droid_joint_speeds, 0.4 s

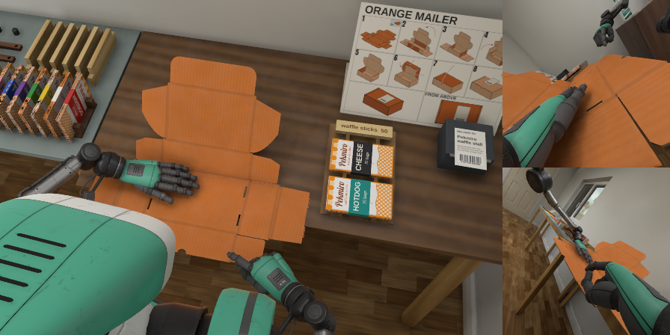R joints -39 28 12 129 94 -45 -77, 308 -166 776, 31 42 -85, 52 68 52, 0, tips 33 78 95, 29 110 122, 6 41 64, -10 37 59, -22 37 54. L joints 39 37 -46 74 110 -60 -87, 489 103 718, 3 -39 -92, -7 92 -39, 30, tips 56 -104 74, 27 -144 96, 5 -153 102, -18 -144 98, -40 -123 85. Torso joints 230. Base. Camera -77 -252 1890, 51 11 -85, 20 -98 -1

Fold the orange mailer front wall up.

[-0.10, -0.16, -0.14, 0.00, -0.04, 0.10, -0.22, 1.00, 0.000, 0.000, 0.000, 0.000, 0.000, 0.000, 0.000, 0.000, 0.000, 0.000, 0.000, 0.000, 0.000, 0.000, 0.000, -0.02, -0.02, 0.01, -0.04, 0.00, 0.00, -0.05, 0.69, 0.000, 0.000, 0.000, 0.000, 0.000, 0.000, 0.000, 0.000, 0.000, 0.000, 0.000, 0.000, 0.000, 0.000, 0.000, 0.000, 0.000, 0.000, 0.000]
